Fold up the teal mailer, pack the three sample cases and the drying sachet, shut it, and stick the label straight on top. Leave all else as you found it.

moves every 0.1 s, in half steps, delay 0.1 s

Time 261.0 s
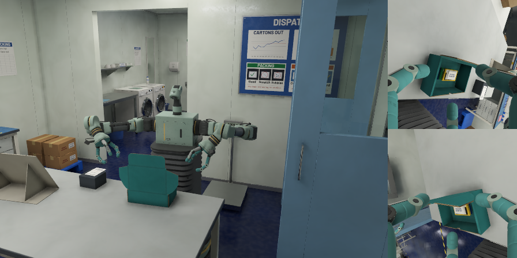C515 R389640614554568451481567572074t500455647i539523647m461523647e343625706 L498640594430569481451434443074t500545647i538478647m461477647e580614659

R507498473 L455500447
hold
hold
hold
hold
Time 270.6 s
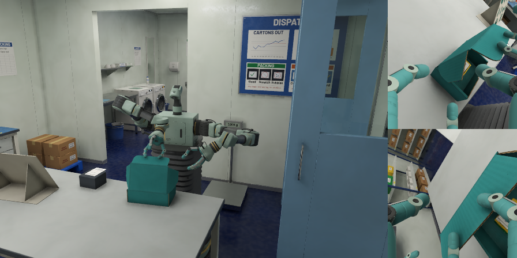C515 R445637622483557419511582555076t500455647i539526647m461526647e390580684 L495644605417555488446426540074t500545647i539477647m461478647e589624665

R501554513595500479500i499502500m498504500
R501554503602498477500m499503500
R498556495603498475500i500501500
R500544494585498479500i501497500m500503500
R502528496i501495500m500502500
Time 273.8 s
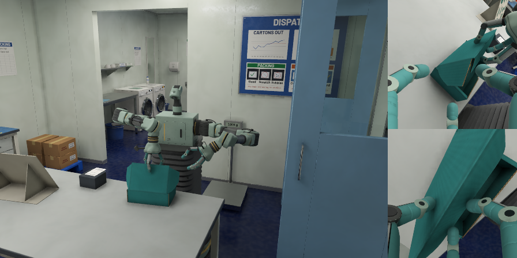C515 R444657620496599483520517596051t500465646i527517646m471518646e392595675 L495644606417555488446426540074t500545647i539477647m461478647e589624666

Rm496501501
Rt500501499
Ri502500500
Rt500501499
Rt500501500i502500500
Rt500497500i505502500m496501500
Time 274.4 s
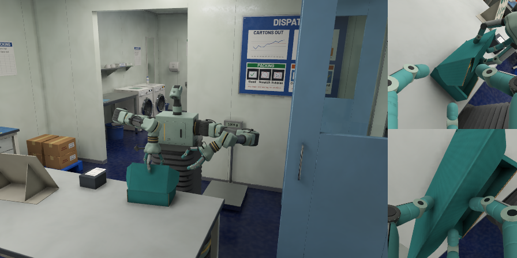C515 R444658620496599484520517596058t500463646i530519646m468520647e392595675 L495644606417555488446426540074t500545647i539477647m461478647e589624666

Rt500491500i510504500m492503500
Rt500489500i512506500m490504500
Rt500491500m491503500
Rt500494500m493502500
hold
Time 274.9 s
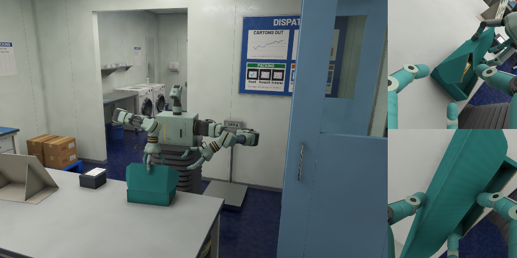C515 R444658620496599484520517597084t500448647i542525646m457526646e392595675 L495644606417555488446426540074t500545647i539477647m461478647e589624666

Rm497500500
Rt500502500i498498500m501498500
Rt500509500i491494500m509494500
Rt500515499i484490498m517489498
Rt500519498i481488496m520487496
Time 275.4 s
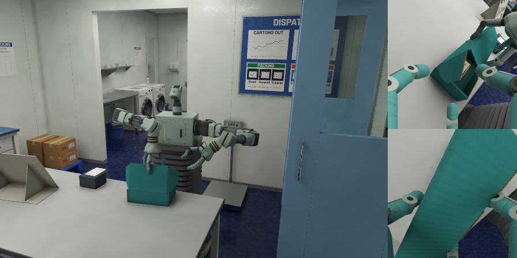C515 R444658620496599483520517596078t500448647i537523646m461524646e392595675 L495644606417555488446426540074t500545647i539477647m461478647e589624666

Rt500516498i489492498m512491498
Rt500511499i501497500m499497500
Rt500506500i504500501m496500501
Rt500504500i506501501m494501501
Rt500503500i506501501m494501501
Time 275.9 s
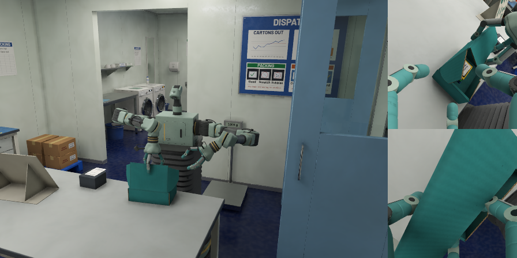C515 R444658620496598483520518596070t500450646i532522645m467522646e392595675 L495644606417555488446426540074t500545647i539477647m461478647e589624666

Rt500502500i506501501m494501501
Ri505500501m494501501
Rt500501500i504500500
Ri503500500m497500500
Rt500501500m498500500
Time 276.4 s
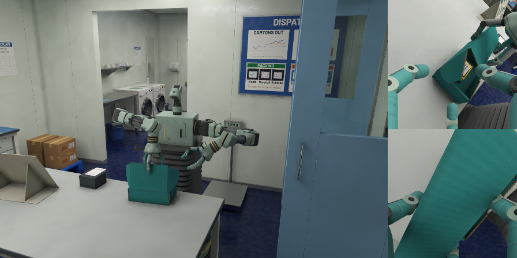C515 R444658620496599483520517596080t500449646i539524646m460524647e392595675 L495644606417555488446426540074t500545647i539477647m461478647e589624666

Ri502500500m498500500
hold
Rt500501500
Rt500503500i498498500m502498500
R497490501t500504500i497497500m503497500
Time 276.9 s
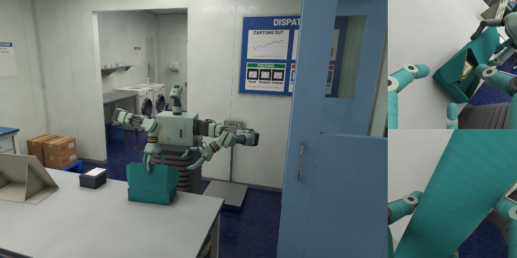C515 R444658620496599484520517597082t500448646i540525646m459525647e392595675 L495644606417555488446426540074t500545647i539477647m461478647e589624666

R498482499t500505500i496496500m504497500
R497472497i497497500
R497466497t500503500i499498500m501499500
R498462495i501499500m499499500
R496458494t500502500m498500500
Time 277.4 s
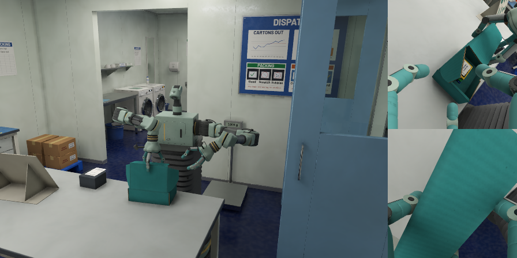C515 R444654619496599484520517597079t500448647i538523646m461524647e393593675 L495644606417555488446426540074t500545647i539477647m461478647e589624666

R497456492i502500500
R496454490498500499500
R496452490m499500500
R494448489496500500500t500501500
R496440490493500501500t500502500i501500500m500499500
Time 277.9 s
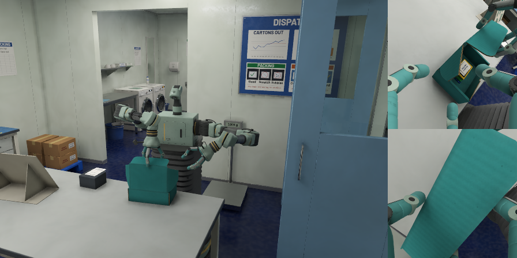C515 R443646617496598483520517596080t500450647i540524646m459524647e395589677 L495644606417555488446426540074t500545647i539477647m461478647e589624666

R496432490t500501500i502501500m498500500
R497424492
R497422492
R498436495
hold
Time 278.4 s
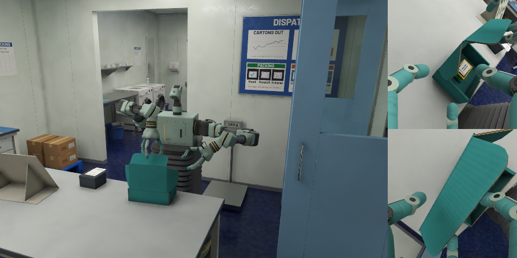C515 R443633614496598481520520596082t500451647i542525646m457525647e399582679 L495644606417555488446426540074t500545647i539477647m461478647e589624666

R497480501
hold
hold
hold
hold
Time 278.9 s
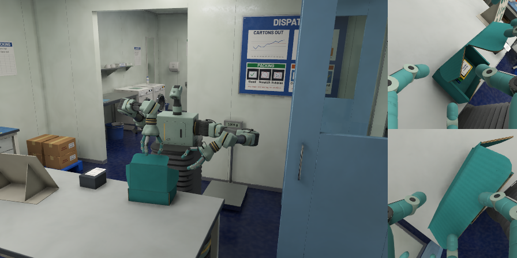C515 R443631614496598481520520596082t500451647i542525646m457524647e400581679 L495644606417555488446426540074t500545647i539477647m461478647e589624666

hold
R497498503
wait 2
R474498515494492500500i500499500m501500500
R447496528487482499500t500507499i491494499m509495499 L497498503
R412496546481470499500t500503500i497498500m503499500 L496496505
